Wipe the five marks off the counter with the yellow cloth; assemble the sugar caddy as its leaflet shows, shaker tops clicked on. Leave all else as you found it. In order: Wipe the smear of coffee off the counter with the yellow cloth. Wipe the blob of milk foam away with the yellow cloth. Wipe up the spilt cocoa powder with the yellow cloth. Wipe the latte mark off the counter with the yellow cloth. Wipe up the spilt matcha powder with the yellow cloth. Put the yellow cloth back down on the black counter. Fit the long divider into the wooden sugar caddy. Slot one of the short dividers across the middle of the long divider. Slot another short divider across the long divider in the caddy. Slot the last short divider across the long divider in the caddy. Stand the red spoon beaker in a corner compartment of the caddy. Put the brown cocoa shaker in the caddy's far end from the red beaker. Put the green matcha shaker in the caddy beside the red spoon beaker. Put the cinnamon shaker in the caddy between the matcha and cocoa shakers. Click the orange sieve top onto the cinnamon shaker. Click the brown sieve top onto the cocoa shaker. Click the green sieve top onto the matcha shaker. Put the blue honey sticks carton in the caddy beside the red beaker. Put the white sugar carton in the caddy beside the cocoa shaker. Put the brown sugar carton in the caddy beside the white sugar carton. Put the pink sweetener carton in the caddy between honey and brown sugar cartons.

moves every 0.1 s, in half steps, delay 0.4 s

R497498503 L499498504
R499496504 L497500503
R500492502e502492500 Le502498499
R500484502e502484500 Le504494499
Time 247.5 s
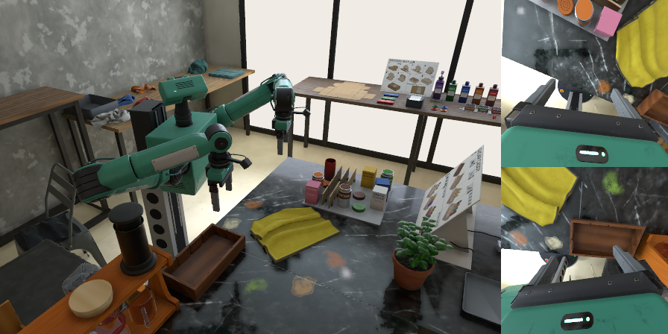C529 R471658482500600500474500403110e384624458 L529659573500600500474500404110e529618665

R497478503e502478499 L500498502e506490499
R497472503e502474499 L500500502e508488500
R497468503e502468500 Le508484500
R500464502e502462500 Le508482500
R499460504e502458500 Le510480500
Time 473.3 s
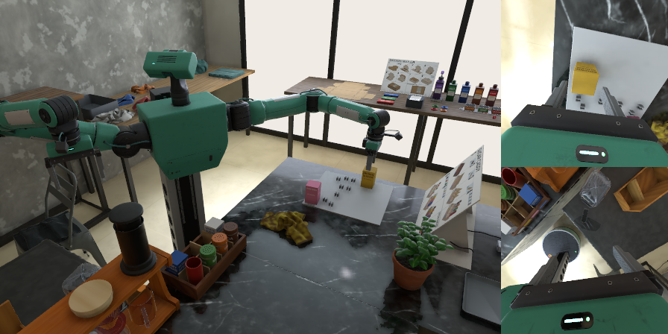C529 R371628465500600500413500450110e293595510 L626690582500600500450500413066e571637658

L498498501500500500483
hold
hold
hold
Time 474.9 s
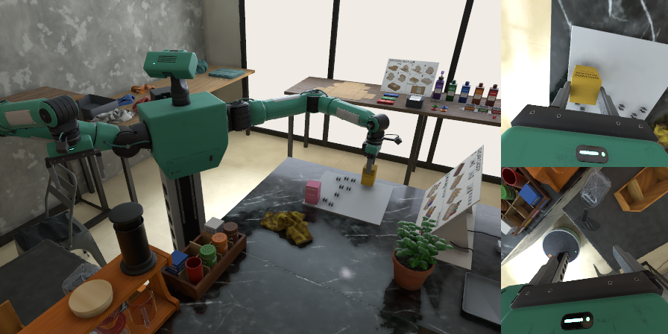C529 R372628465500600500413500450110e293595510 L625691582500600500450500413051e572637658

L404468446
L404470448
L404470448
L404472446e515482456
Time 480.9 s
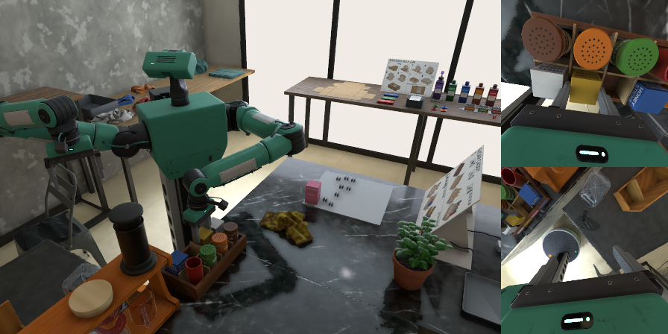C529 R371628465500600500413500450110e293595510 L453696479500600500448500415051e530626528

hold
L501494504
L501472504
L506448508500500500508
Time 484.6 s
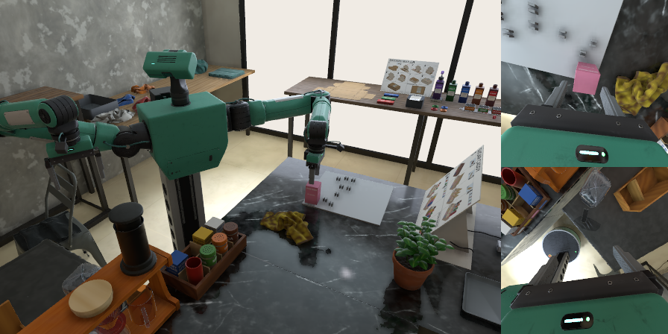C529 R371628465500600500413500450110e293595510 L559687555500600500458500409066e576634646

L498498501
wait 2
L499520498500502500500
L499540494500506500500e502498490
L501546496
L500538498
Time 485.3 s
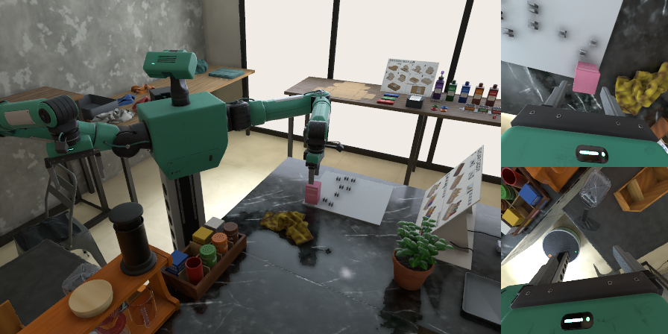C529 R371628465500600500413500450110e293595510 L559687555500600500458500409066e576634646

L500524502
hold
hold
L498498501500500500483
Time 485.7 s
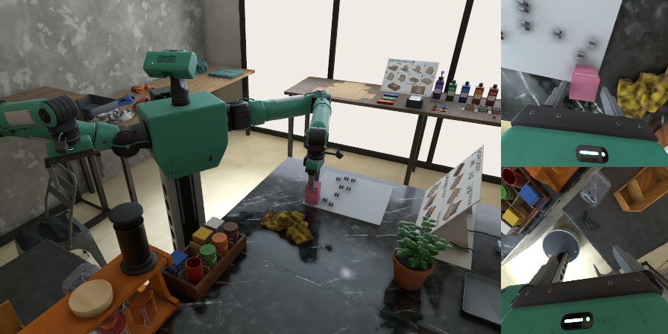C529 R371628465500600500413500450110e293595510 L559695554500600500456500410066e577634645

hold
L500498502
hold
hold
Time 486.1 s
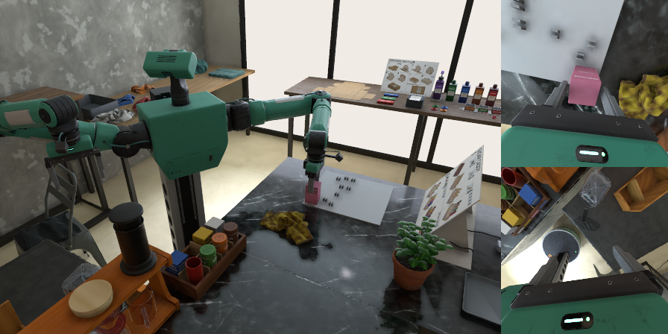C529 R371628465500600500413500450110e293595510 L559697554500600500456500410066e577635644

hold
L498470501
L492442498500502500500
L470424480500512500500
L445426462500522500500
L427442445500530500500e517468414
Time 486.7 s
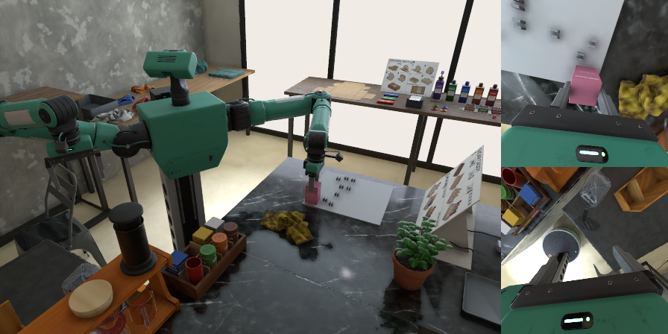C529 R371628465500600500413500450110e293595510 L559697554500600500456500410051e577635644

L417458436500534500500e515462399
L409472433500536500500e511460389
L407478432500538500500
L409480433500538500500
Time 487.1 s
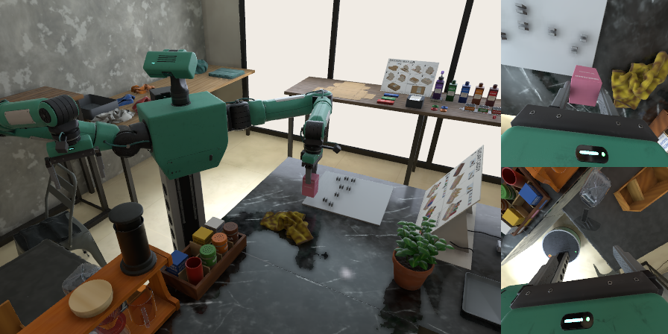C529 R371628465500600500413500450110e293595510 L554684550500600500449500414051e578632639

L409480433500538500500
L409480434498536500500e481474382
L407480434498536501500e471472382
L409482433500538502500e466478385
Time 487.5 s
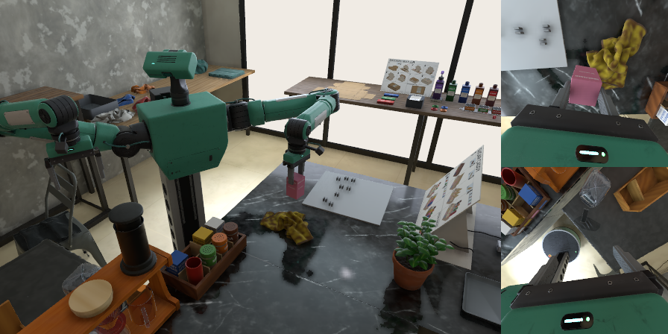C529 R371628465500600500413500450110e293595510 L536677536500600500429500430051e580624617

L409482433500538500500e458478385
L409480433500538500500
L411480433498536500500
L409482433500536502500
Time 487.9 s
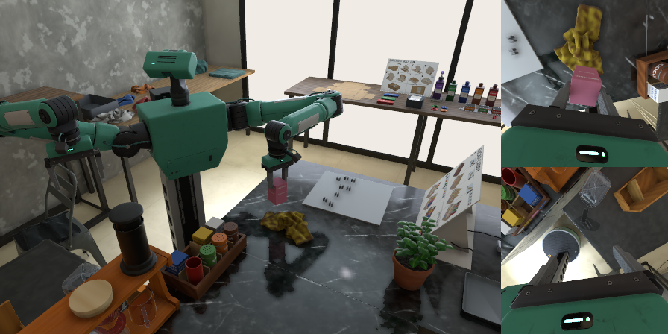C529 R371628465500600500413500450110e293595510 L517673521500600500413500451051e577619592

L411484435500536502500e435490404
L411488435500538502500e430490409
L409492433498538500500e425496412
L409496433498538500500e421502417
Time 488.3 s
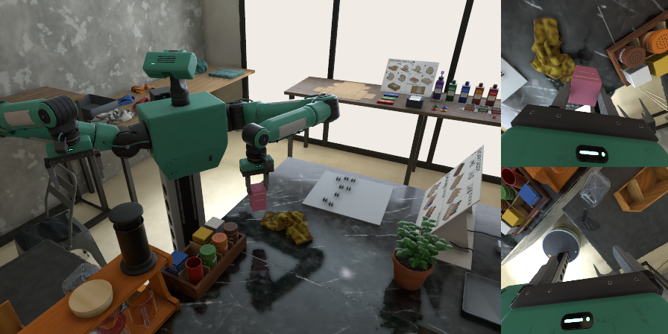C529 R371628464500600500413500450110e293595510 L498670506501600501403501476051e566615568

L409496433498538501500e416506422
L409496433500538502500e413506427
L411496435500536502500
L411496433498538500500
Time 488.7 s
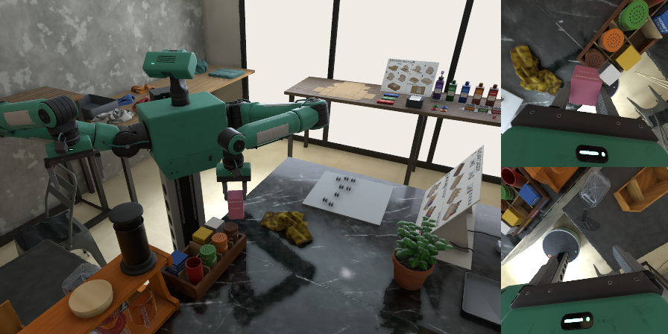C529 R371628465500600500413500450110e293595510 L479668491500600501400500503051e552613548

L415500436498536500500
L429502446498530501500
L448502460498522501500
L474500481498512501500
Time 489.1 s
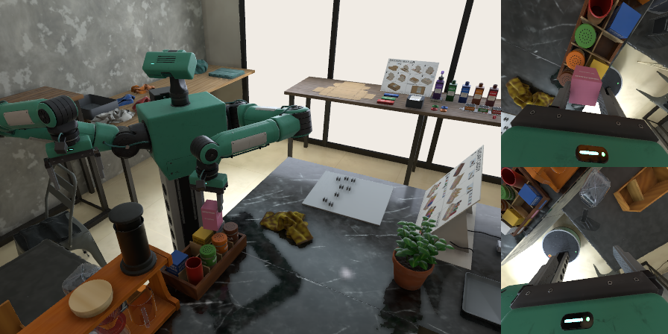C529 R371628464500600500413500450110e293595510 L460667477500600501405500530051e534614533

hold
hold
L503496503
L501500502
